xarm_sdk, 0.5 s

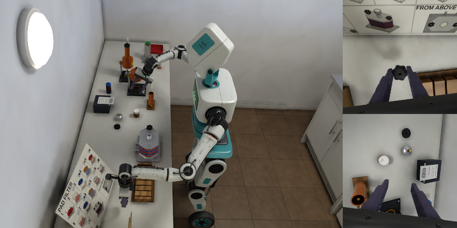R 508 -302 203, 40 -5 -92, 90 -17 40, 60. L 533 496 69, 5 3 -100, 0 -100 -3, 37. Base. Camera 416 1392 1553, -7 -73 -68, -100 3 7
right.set_servo_cartesian([508.4, -301.8, 202.6, 156.4, -1.3, 79.6])
right.set_gripper_position(397)
left.set_servo_cartesian([533.0, 496.2, 69.2, -178.3, -2.7, -0.3])
left.set_gripper_position(244)
base.move(0.0, 0.0, 0.0)

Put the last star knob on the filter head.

right.set_servo_cartesian([508.1, -301.7, 202.9, 156.3, -1.3, 79.6])
left.set_servo_cartesian([510.3, 411.6, 151.8, -177.6, -16.9, 10.2])
left.set_gripper_position(178)
